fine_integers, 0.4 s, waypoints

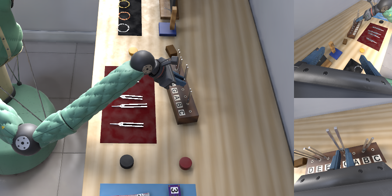R 844 374 101, 47 61 -64, 79 -61 0, 16. L 435 615 239, 81 -17 -57, -34 -92 -20, 110. Camera 1307 -468 1234, -36 49 -80, 76 65 5
84431,37412,10104,-22899,-11212,-10646,1556,43471,61495,23932,-26931,6254,-14528,11000

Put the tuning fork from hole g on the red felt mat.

81696,31849,10223,-21364,-16530,-11859,981,43439,61462,23960,-26914,6260,-14536,11000
